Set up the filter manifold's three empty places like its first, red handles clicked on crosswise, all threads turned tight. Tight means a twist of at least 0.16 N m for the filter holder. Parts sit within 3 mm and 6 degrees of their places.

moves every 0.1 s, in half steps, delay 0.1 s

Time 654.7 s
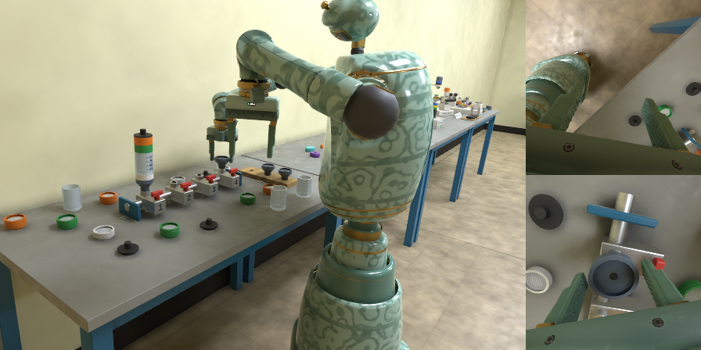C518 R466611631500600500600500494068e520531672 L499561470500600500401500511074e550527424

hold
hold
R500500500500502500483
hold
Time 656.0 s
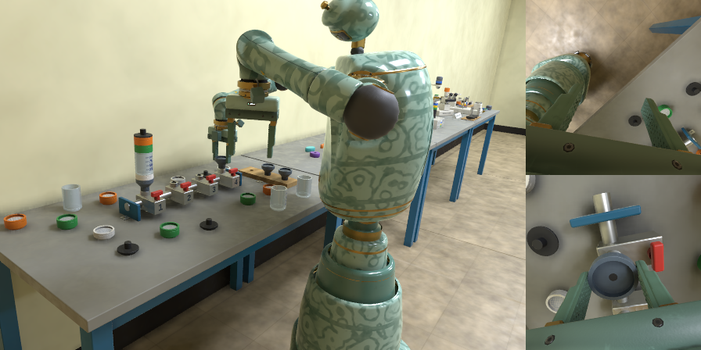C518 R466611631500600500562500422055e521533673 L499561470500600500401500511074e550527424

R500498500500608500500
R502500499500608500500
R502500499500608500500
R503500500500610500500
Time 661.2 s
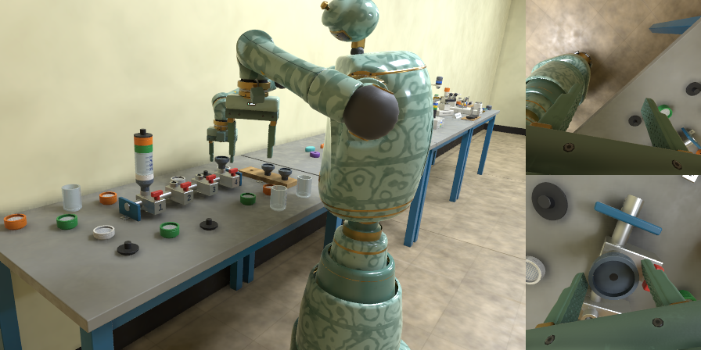C518 R466612631500600500600500495054e520531672 L499561470500600500401500511074e550527424

hold
hold
R500500500498504501495
R500500500498536501500
R500500500500576500500
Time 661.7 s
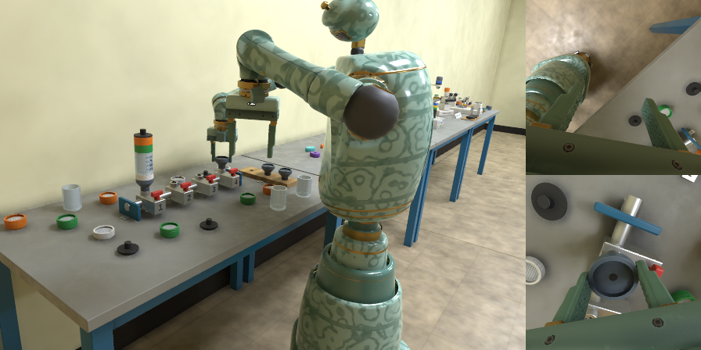C518 R466612631500600500600500492055e520531672 L499561470500600500401500511074e550527424

R500500500500602500500
R500500500500608500500e504506502
R500500500500608500500
R500500500500608500500
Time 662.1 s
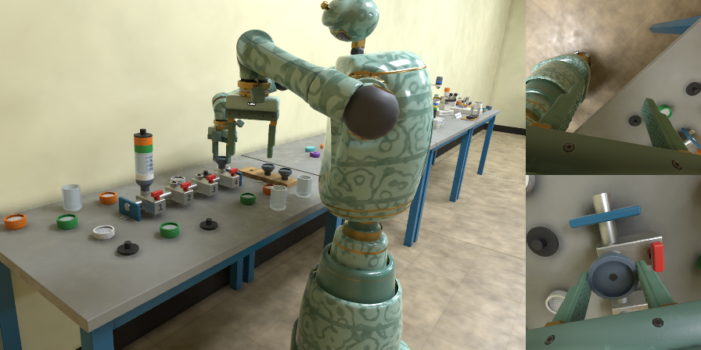C518 R466612631500600500570500428055e521533673 L499561470500600500401500511074e550526424

R500500500500610500500
R500500500500610500500
R500500500500608500500
R502500499502608499500
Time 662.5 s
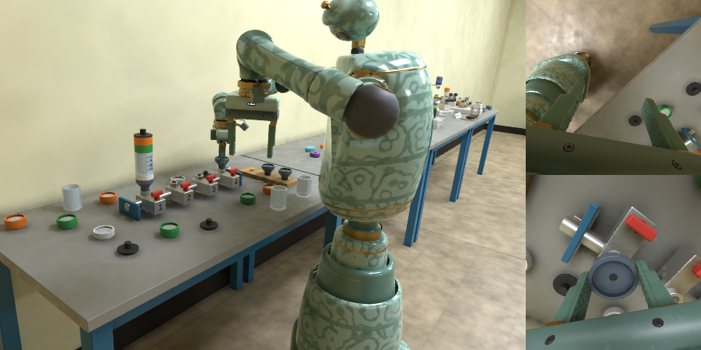C518 R466612631500600500498500400055e522537674 L499561470500600500401500511074e550526424

R502500499502608499500
R502500499502610499500
R503500500502610499500
R502500499502608499500
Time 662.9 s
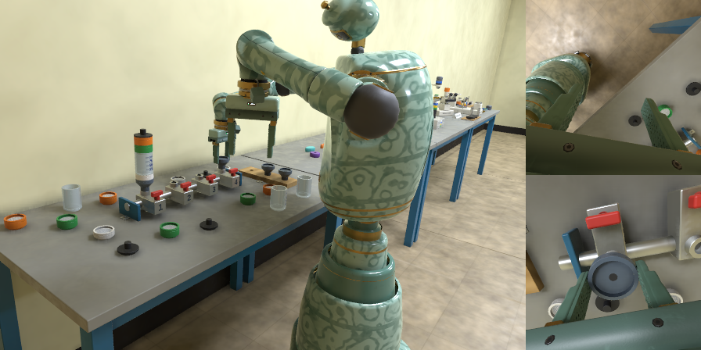C518 R466612631500600500428500431055e523540674 L499561470500600500401500511074e550526424

R502500499500608497500
R502500499499608498500
R502500499499610498500
R502500499500608497500
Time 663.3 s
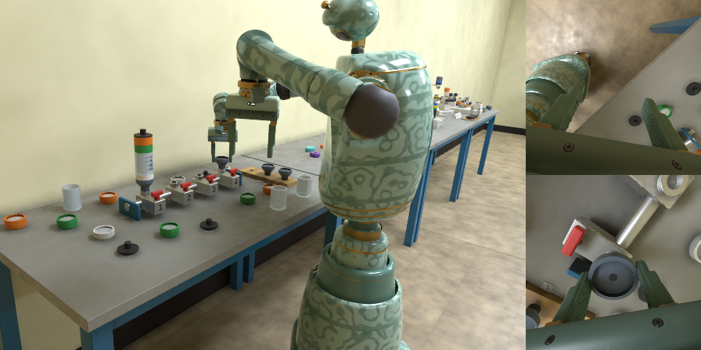C518 R466612631499600500401499512055e524544674 L499561470500600500401500511074e550526424

R502500499499608498500
R502500499499608498500
R502500499499610498500
R502500499499606498500
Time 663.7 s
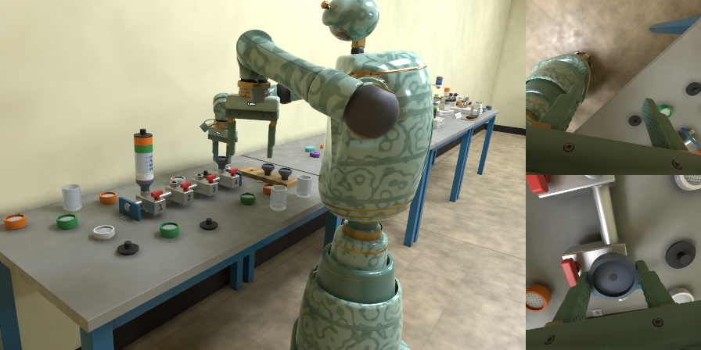C518 R466612631500600500430499572055e525548674 L499561470500600500401500511074e550526424

R500500500499574498500
R500500500499532498500
hold
hold
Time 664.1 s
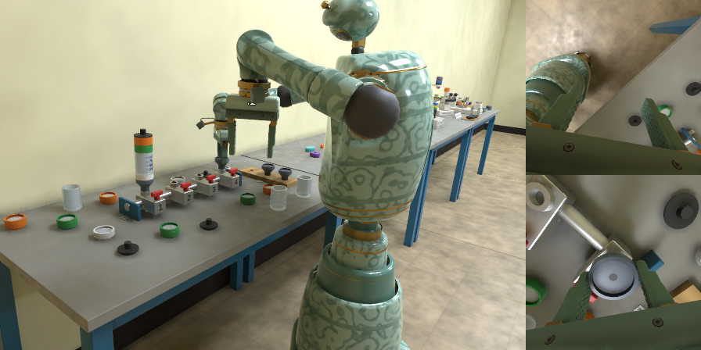C518 R466612631500600500467500594055e525550673 L499561470500600500401500511074e550526424

R500500500500500500513
hold
R502500499499496498500
R502498499499460498500
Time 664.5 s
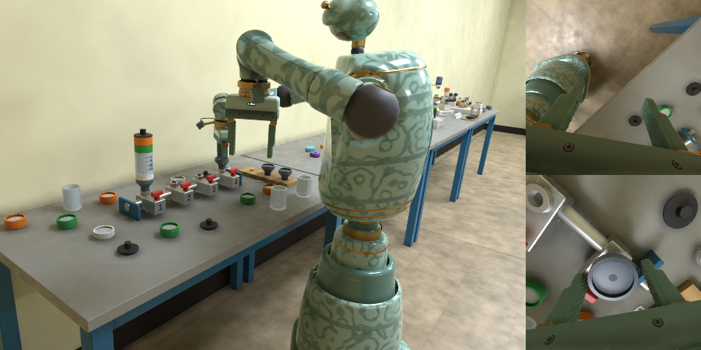C518 R466612631500600500466500594068e525550673 L499561470500600500401500511074e550526424

R502498499498416501500
R501498502498390501500e495472506
R501498502500382500500
R500498500500382500500
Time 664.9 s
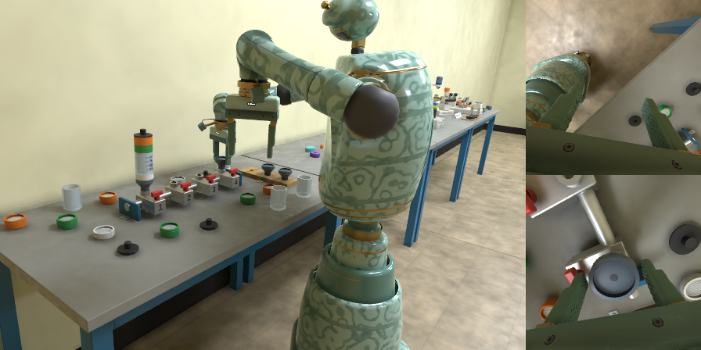C518 R466612631500600500413500550068e524546674 L499561470500600500401500511074e550527424

R502498499500382500500
R500498500500382500500
R500498500500382500500
R500500500500382500500
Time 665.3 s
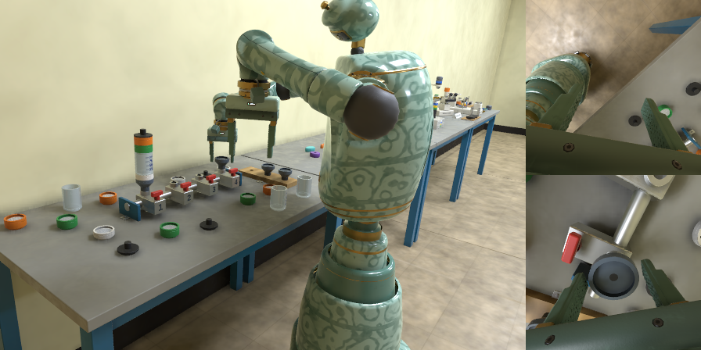C518 R466612631500600500403500477068e523541674 L499561470500600500401500511074e550527424

R500500500500382500500
R500498500498380501500
R503498500500382500500
R501498502500382500500
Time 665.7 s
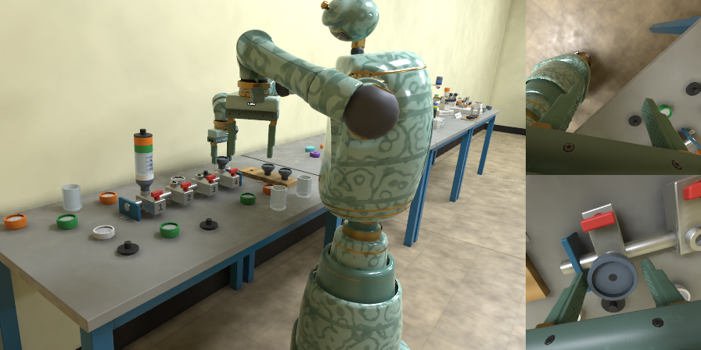C518 R466612631500600500453500412068e522538674 L499561470500600500401500511074e550527424

R500500500500382500500
R499498498498382501500
R502498499500382500500
R500498500500382500500
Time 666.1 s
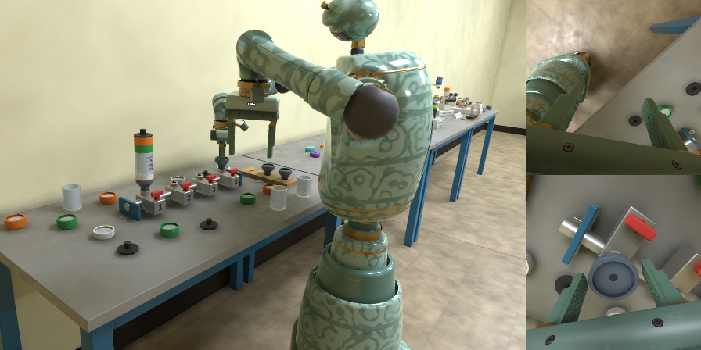C518 R466612631500600500545500411068e521534673 L499561470500600500401500511074e550527424

R500500500500380500500
R500500500500382500500
R502500499500382500500
R500498500500382500500
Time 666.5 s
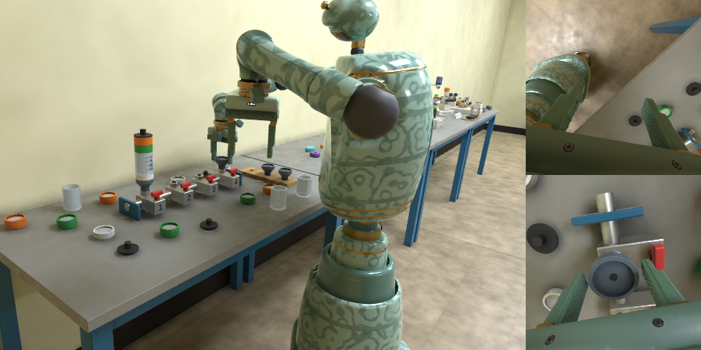C518 R466612631500600500597500476068e520531672 L499561470500600500401500511074e550527424

R501498502500384500500
R501498502500420500500
R502498499499466498500
hold
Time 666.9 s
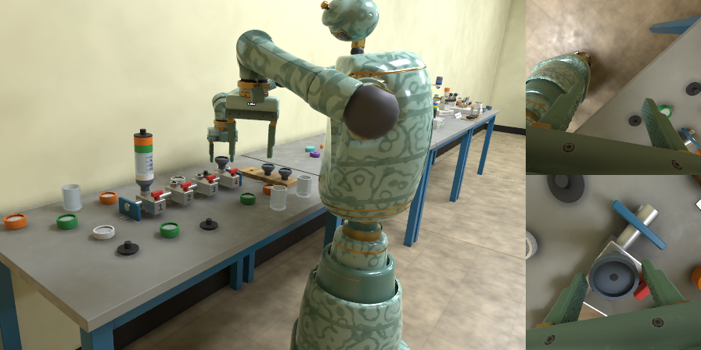C518 R466612631500600500595500533068e520530672 L499561470500600500401500511074e550527424

R500500500500500500500
R500500500500500500483
hold
hold
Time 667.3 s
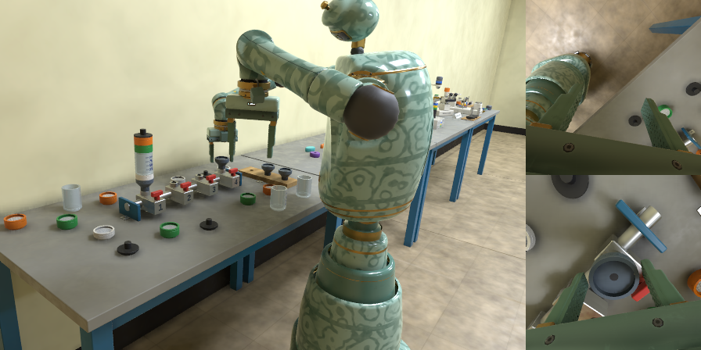C518 R466612631500600500594500533054e520530672 L499561470500600500401500511074e550527424

hold
R500498500500504500495
R500498500501536502500
R500500500501578502500
R500500500500602500500
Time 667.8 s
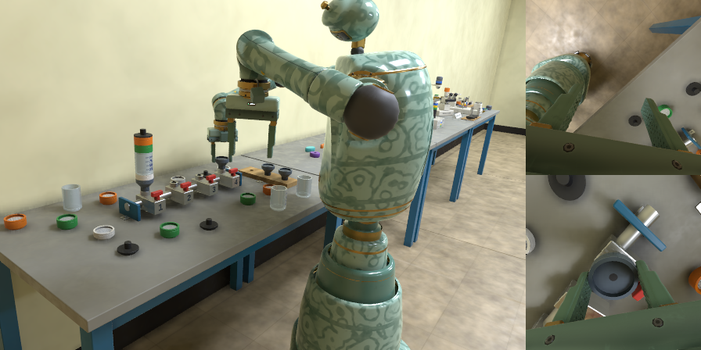C518 R466612631500600500599500516055e520531672 L499561470500600500401500511074e550527424

R500500500500608500500
R500500500500608500500
R500500500500610500500
R500500500500610500500e501506502
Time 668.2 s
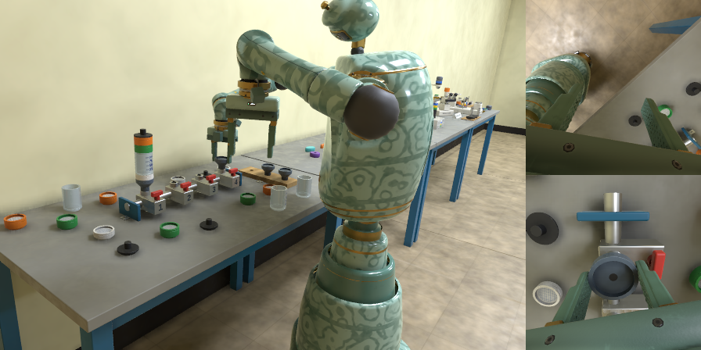C518 R466612631500600500576500435055e521533673 L499561470500600500401500511074e550527424

R500500500500608500500
R500500500500608500500
R500500500500610500500
R500500500502610499500
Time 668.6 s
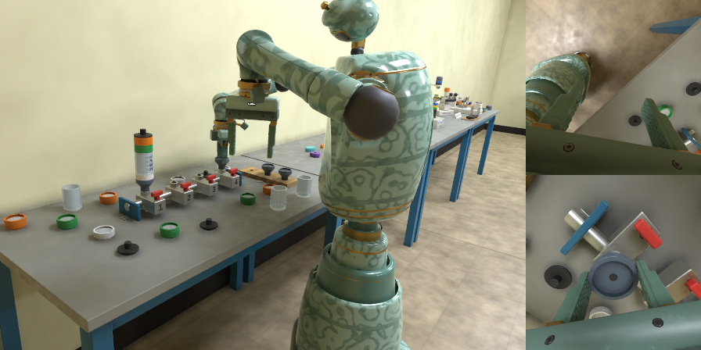C518 R466612631500600500507500400055e521535673 L499561470500600500401500511074e550527424

R500500500502608499500
R500500500502608499500
R500500500502610499500
R500500500502610499500
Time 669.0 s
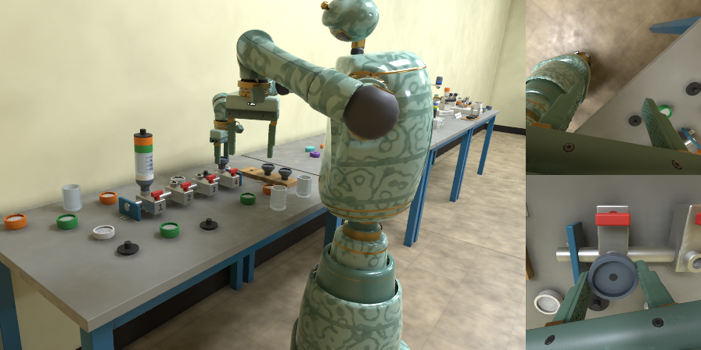C518 R466612631500600500434500425055e522539674 L499561470500600500401500511074e550527424

R502500499502608499500
R503500500502608499500
R503500500502610499500
R502500499499610498500
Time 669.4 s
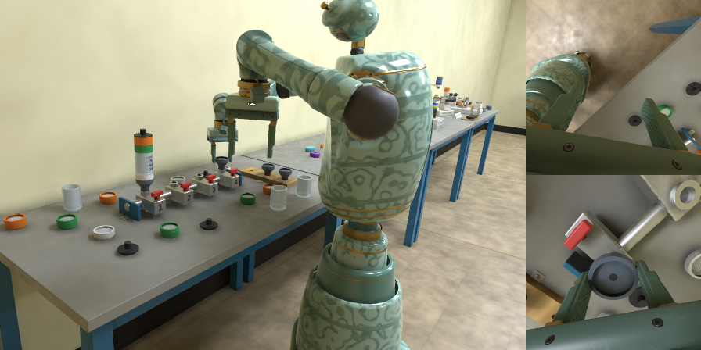C518 R466612631500600500401500483055e523543674 L499561470500600500401500511074e550527424

R502500499499608498500
R502500499499594498500
R502500499499578498500
R502500499499562498500
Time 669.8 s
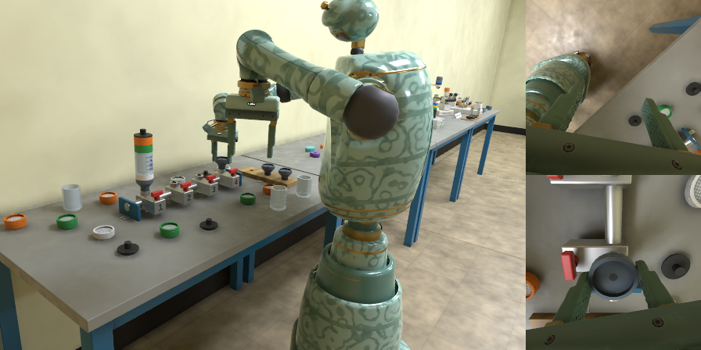C518 R466612631499600500418499558055e524547674 L499561470500600500401500511074e550527424

R502500499499548498500
R503500500499528498500
R503500500499512498500
hold
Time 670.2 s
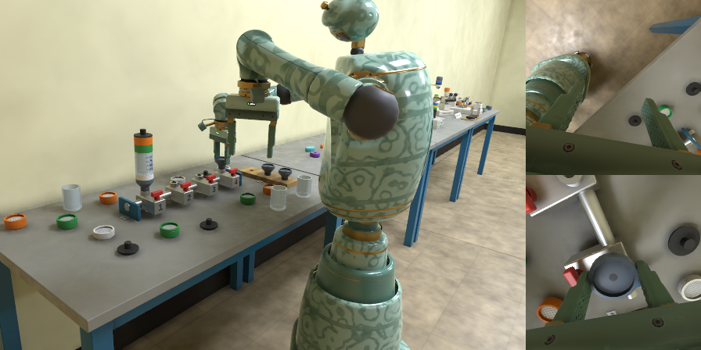C518 R466612631499600500433499574055e524548674 L499561470500600500401500511074e550527424

hold
R502500499499502498515
hold
hold
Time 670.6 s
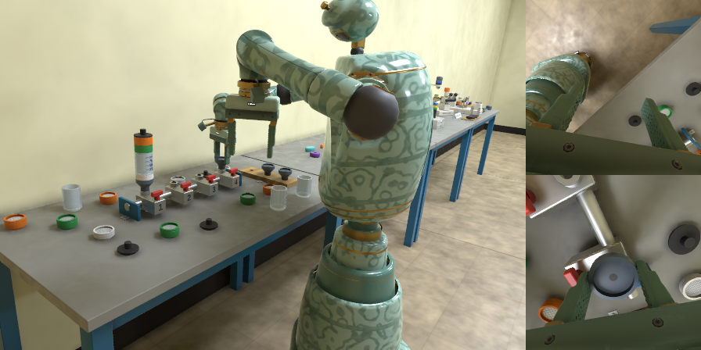C518 R466612631500600500434500575069e524548674 L499561470500600500401500511074e550527424

hold
hold
hold
R500466507
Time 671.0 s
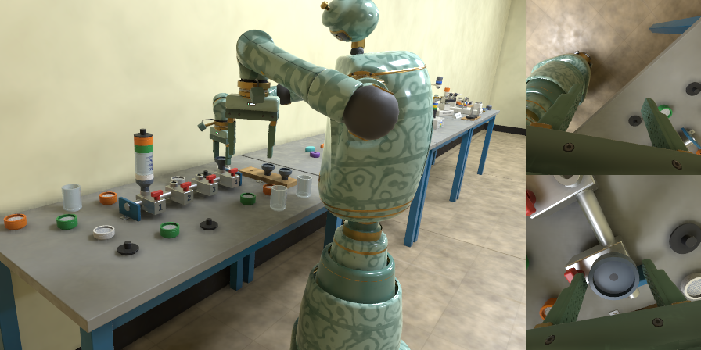C518 R466612631500600500434500575070e524548674 L499561470500600500401500511074e550527424

R500434517500500500503
R497432551
R497454587
R494484614500498500500
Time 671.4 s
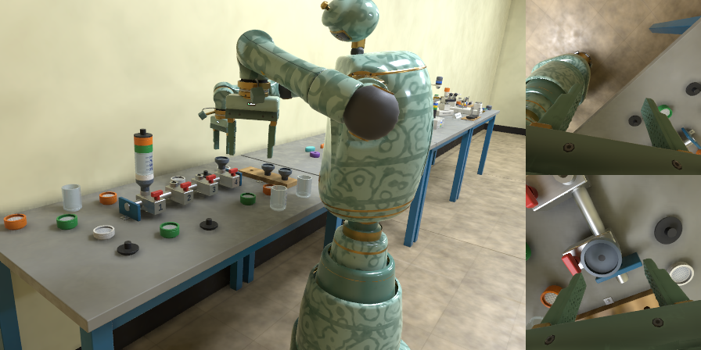C518 R466600641500600500434500575073e528541679 L499561470500600500401500511074e550527424

R496510620
R496546613
R496572603
R498590594
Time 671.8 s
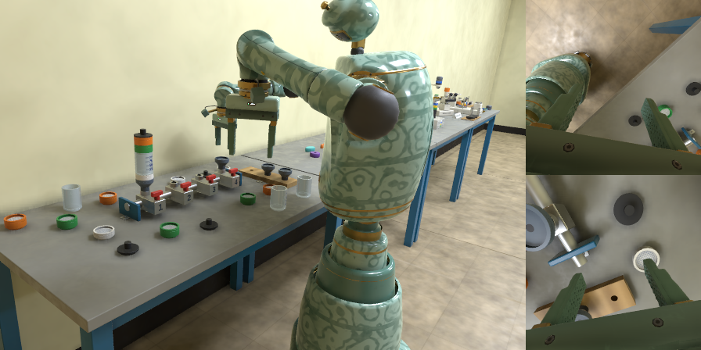C518 R464608665500600499433501574073e534543683 L499561470500600500401500511074e550527424

R498592584501498502500
R499582562
R499564537
R499536516
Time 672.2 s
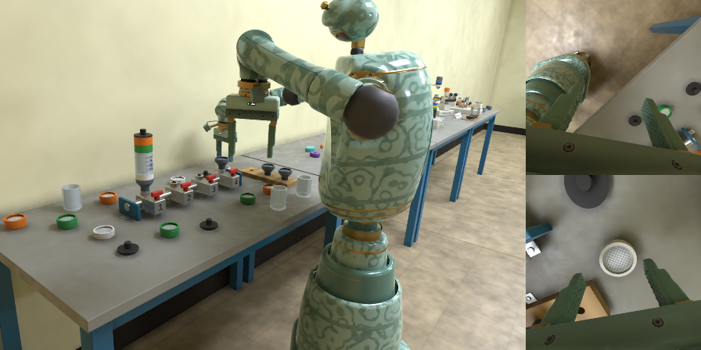C518 R464625678500600499433501574073e534550681 L499561470500600500401500511074e550527424

hold
R500502500
hold
R500502500
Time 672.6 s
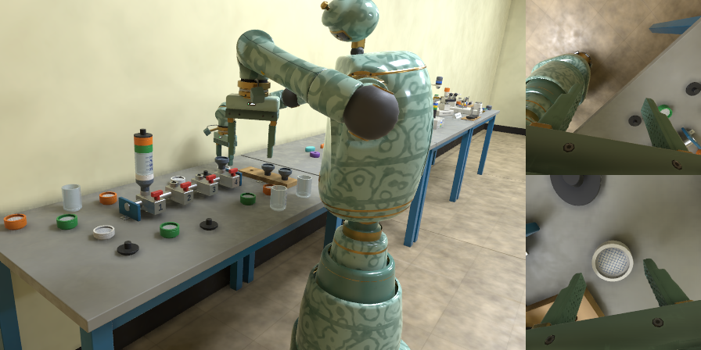C518 R464627679500600500433500574073e533551681 L499561470500600500401500511074e550527424

R498514497
R497528495
R498534494502500499500
R499530498
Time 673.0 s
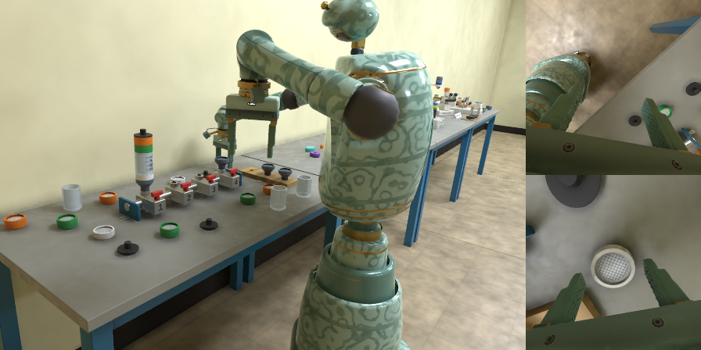C518 R463632678500600500433500574073e532554679 L499561470500600500401500511074e550527424

R502522499
R500512500
R500504500
hold
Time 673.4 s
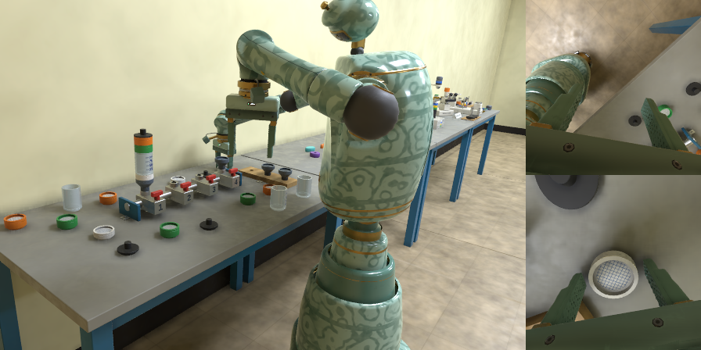C518 R463635678500600500433500574073e531556677 L499561470500600500401500511074e550527424

hold
R502498499500500500479
hold
hold
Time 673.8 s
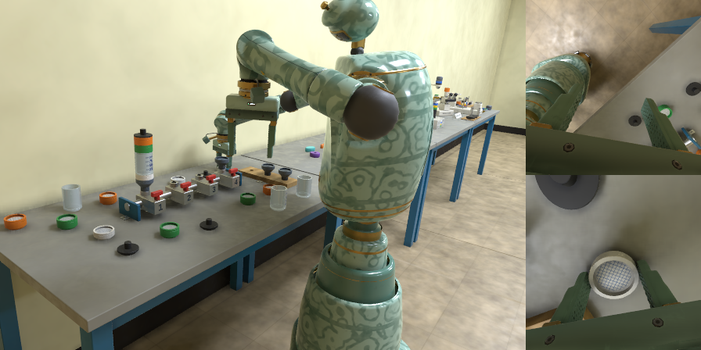C518 R463635678500600500433500574054e531555677 L499561470500600500401500511074e550527424

R501500502
hold
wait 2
R500464490500498500500
R500428476500496500500
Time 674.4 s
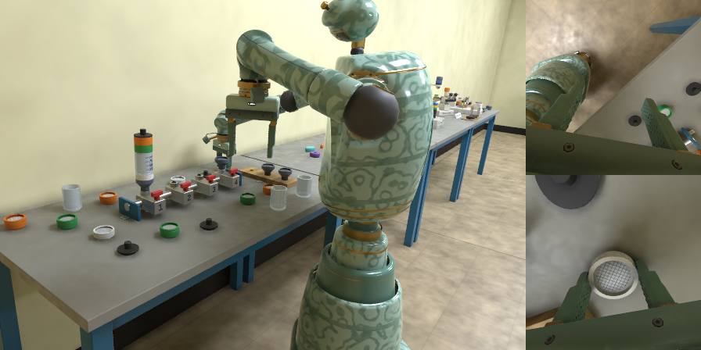C518 R463630677500600500432500573055e532554678 L499561470500600500401500511074e550527424

R501402453498492501500
R504398432500488500500e504446519
R506396421499486498500
R505398416499486498500
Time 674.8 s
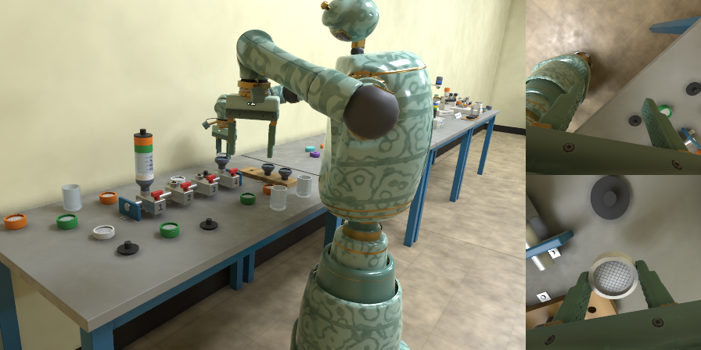C518 R464612665500600501427499568055e533544683 L499561470500600500401500511074e550527424

R505410409499486498500
R505426402499486498500
R505460389499488498500
R506492386500488500500
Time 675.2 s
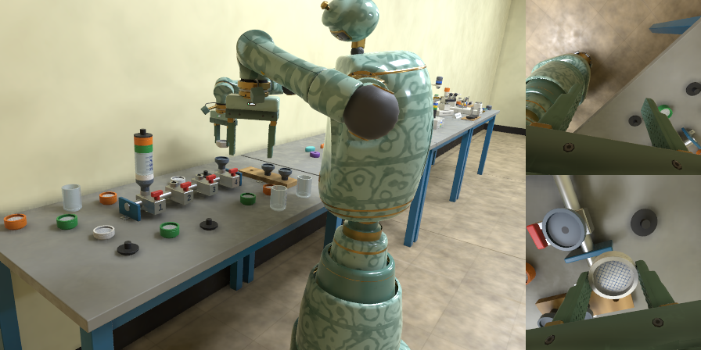C518 R465598645500600500421500561055e528538680 L499561470500600500401500511074e550527424

R506520408500488500500
R505532438498492501500
R504524471498496501500
R501508492
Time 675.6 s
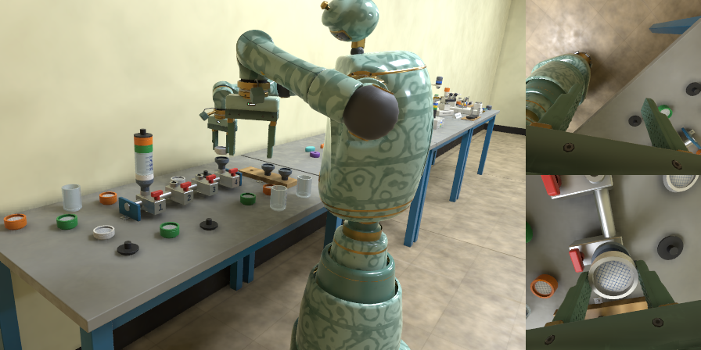C518 R466603631500600500417500556055e523542675 L499561470500600500401500511074e550527424

hold
hold
R501502502
R501506502
R502510503
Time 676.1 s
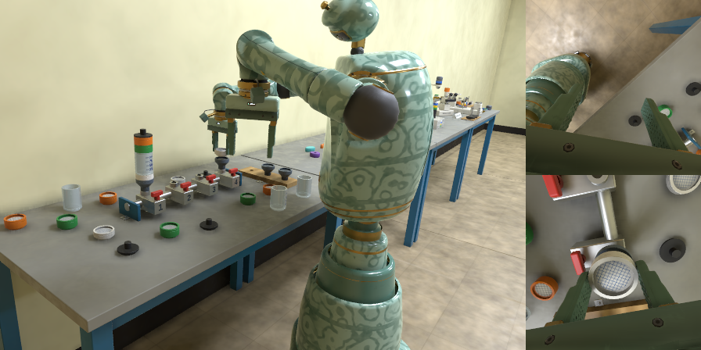C518 R466603631500600500417500556055e523542675 L499561470500600500401500511074e550527424

R502510503
R502510503
R503510500
R502512499
